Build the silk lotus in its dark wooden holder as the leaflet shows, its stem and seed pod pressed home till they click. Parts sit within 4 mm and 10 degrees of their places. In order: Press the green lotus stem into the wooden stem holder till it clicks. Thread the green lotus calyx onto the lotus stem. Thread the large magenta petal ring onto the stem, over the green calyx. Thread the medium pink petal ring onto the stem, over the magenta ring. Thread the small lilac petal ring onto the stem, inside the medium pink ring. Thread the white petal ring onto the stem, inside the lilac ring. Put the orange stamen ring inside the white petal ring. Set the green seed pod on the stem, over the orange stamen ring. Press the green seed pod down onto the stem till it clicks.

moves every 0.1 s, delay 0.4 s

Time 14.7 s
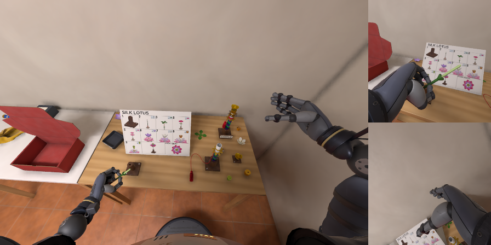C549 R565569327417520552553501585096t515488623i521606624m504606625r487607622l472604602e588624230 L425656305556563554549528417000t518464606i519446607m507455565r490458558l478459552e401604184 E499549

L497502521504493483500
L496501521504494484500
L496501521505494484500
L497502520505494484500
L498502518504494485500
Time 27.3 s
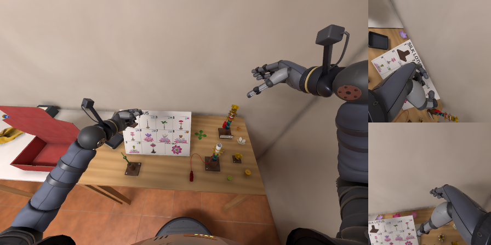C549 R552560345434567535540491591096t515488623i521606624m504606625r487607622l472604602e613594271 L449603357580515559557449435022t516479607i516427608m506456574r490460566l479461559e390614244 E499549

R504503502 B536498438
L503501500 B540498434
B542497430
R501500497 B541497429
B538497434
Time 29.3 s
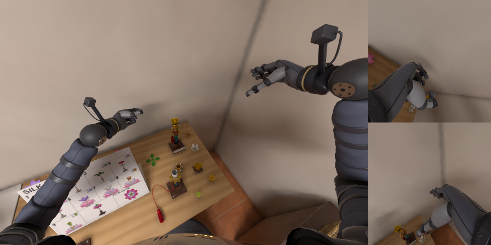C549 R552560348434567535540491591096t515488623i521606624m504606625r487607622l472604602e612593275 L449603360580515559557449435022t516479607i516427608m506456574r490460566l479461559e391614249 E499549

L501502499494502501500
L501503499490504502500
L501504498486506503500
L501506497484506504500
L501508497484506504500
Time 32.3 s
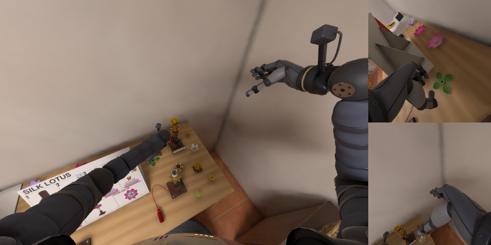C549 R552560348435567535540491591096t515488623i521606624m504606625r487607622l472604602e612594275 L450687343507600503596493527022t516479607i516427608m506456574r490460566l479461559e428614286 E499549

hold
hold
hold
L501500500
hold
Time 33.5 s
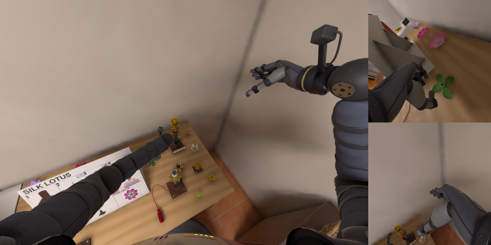C549 R552560348434567535540491591096t515488623i521606624m504606625r487607622l472604602e612594275 L448692342500600500596500528022t516479607i516427608m506456574r490460566l479461559e433614287 E499549

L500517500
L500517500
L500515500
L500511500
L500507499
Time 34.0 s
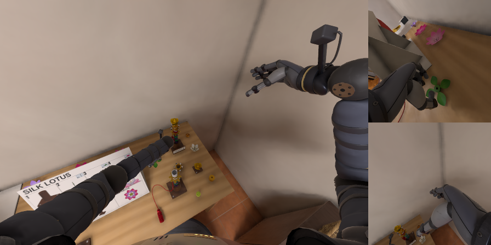C549 R552560348434567535540491591096t515488623i521606624m504606625r487607622l472604602e612594275 L448699342500600500596500528022t516479607i516427608m506456574r490460566l479461559e437614287 E499549

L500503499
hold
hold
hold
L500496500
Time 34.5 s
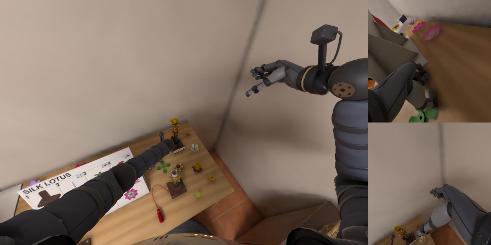C549 R552560348434567535540491591096t515488623i521606624m504606625r487607622l472604602e612594275 L448705342500600500596500528022t516479607i517428607m506456574r490460566l479461559e445612289 E499549

L500490500t500500499
L499481500
L499474499
L499477499
L500485499t500500501
L500493499
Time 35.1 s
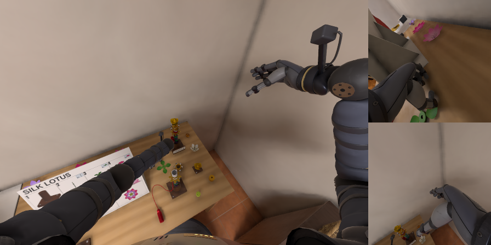C549 R552560348434567535540491591096t515488623i521606624m504606625r487607622l472604602e612594275 L448703342500600500596500528022t516479607i517427608m506456574r490460566l479461559e442613288 E499549

L500498500
hold
hold
L500495503500501498500e494497503
L501488507502504497500e487497503
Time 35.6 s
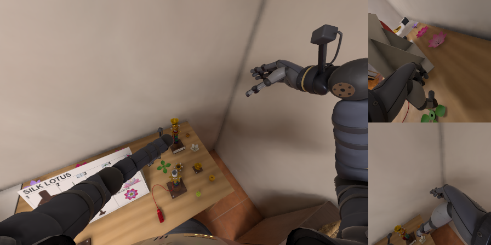C549 R552560348434567535540491591096t515488623i521606624m504606625r487607622l472604602e612594276 L448693342500600500596500528022t516479607i516427608m506456574r490460566l479461559e434614286 E499549

L503478513504508495500
L504470518505511492500
L503464520506513491500
L502461520507514492500
L502459519507514493500
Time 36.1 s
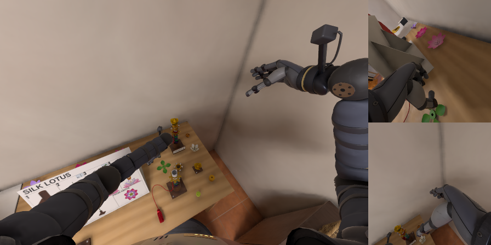C549 R552560348434567535540491591096t515488623i521606624m504606625r487607622l472604602e612594275 L448691343502600501597498526022t516479607i517427608m506456574r490460566l479461559e431613287 E499549

L501457517508514494500e473487503
L499454515509514495500e472485502
L498453513509514497500e474485501
L497452511510515498500e475485500
L497452507510515499500e475485499
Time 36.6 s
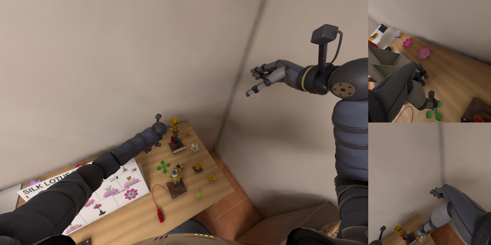C549 R552560348434567535540491591096t515488623i521606624m504606625r487607622l472604602e612593276 L451671354518598510598482500022t516479607i516427608m506456574r490460566l479461559e417610287 E499549

L496451504510514500500e476484498
L496451502510513501500e477484497
L495451499511513502500e477483496
L495452496511513503500e477482495
L495453493511513504500e478482495
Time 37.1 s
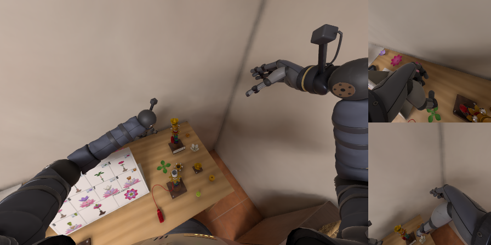C549 R552560348434567535540491591096t515488623i521606624m504606625r487607622l472604602e612593276 L450644361528594522593479469022t516479607i516427608m506456574r490460566l479461559e402601287 E499549

L496454491511513505500e479482494
L496455488511512506500e481482493
L496456486511511507500e482482493
L497459485511511507500e482483492
L497463486510510506500e484485491
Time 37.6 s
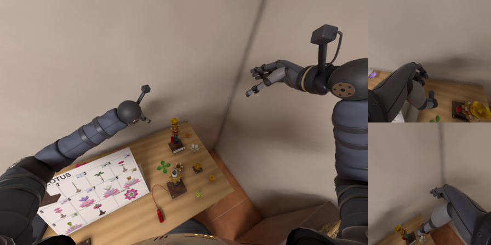C549 R552560348434567535540491591096t515488623i521606624m504606625r487607622l472604602e612593276 L447617360530589533582493444022t516479607i516427608m506456574r490460566l479461559e389591285 E499549

L497472490507507505500e488486494
L498483494504505503500e493491496
L500492498502503501500
hold
hold
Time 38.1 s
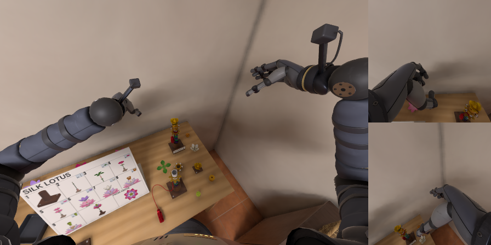C549 R552559348434567535540491591096t515488623i521606624m504606625r487607622l472604602e612593276 L445593353528585545568516428022t516479607i517427608m506456574r490460566l479461559e379582281 E499550

hold
B499500500
B491500500
B476500500
B461500500
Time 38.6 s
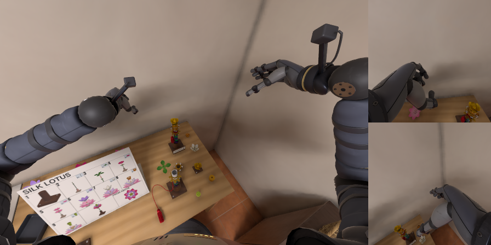C549 R552559348434567535540491591096t515488623i521606624m504606625r487607622l472604602e612593276 L445588352527584547564521426022t516479607i517427608m506456574r490460566l479461559e377579280 E499549

B453500499
B451500499
B455500499
B466500499
B482500500
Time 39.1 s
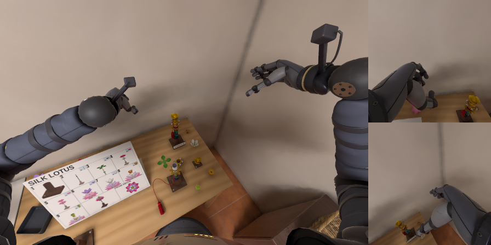C549 R552560348434567535540492591096t515488623i521606624m504606625r487607622l472604602e612593275 L445589351527584547564520426022t516479607i517427608m506456574r490460566l479461559e378579280 E499549

B497500496
B508500486
B516500472
R510505505 B522499459
B527499448
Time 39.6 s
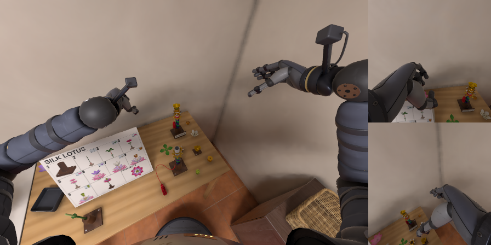C549 R554559347435567536540491591096t515488623i521606624m504606625r487607622l472604602e617594274 L447588351528583548564521426022t516479607i517427608m506456574r490460566l479461559e383580280 E499550

L506502503 B532498440
B535498433
L498499499 B537498429
B537498429
R488497498 B535498431
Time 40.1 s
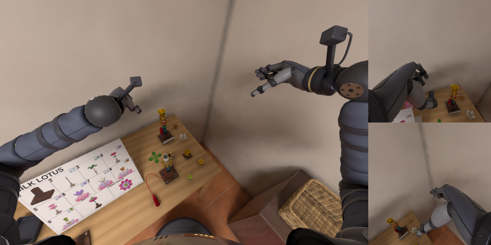C549 R556559348435567535540491591096t515488623i521606624m504606625r487607622l472604602e617594273 L449588352528584547564521426022t516479607i516427608m506456574r490460566l479461559e384581278 E499549

B532498436
B529498444
B524499455
B517499468
R497498497 L497499496 B510500480
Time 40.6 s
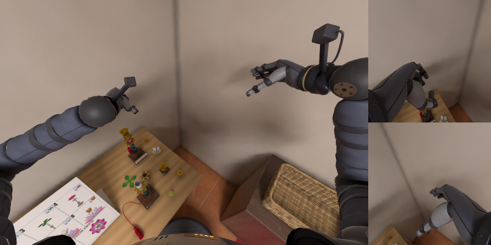C549 R552559348435567535540491591096t515488623i521606624m504606625r487607622l472604602e613593276 L445588352528584547564520426022t516479607i516427608m506456574r490460566l479461559e378580275 E499549

B504500494
R493497496 L494499496 B500500508
L498499498 B499500520
B500500532
R501501502 L501500501 B500500542
